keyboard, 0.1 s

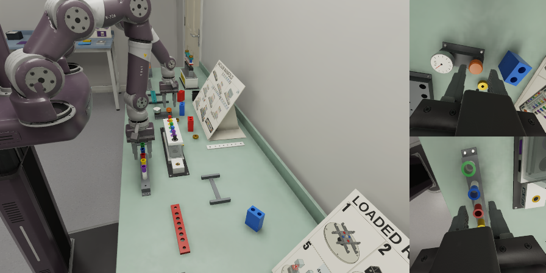R -209 557 751, 0 100 0, 97 0 24, 39. L -166 566 1221, 0 100 0, 97 0 24, 42. Base. Camera 1436, 2 53 85, 100 -4 0

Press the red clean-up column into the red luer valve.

R> f2
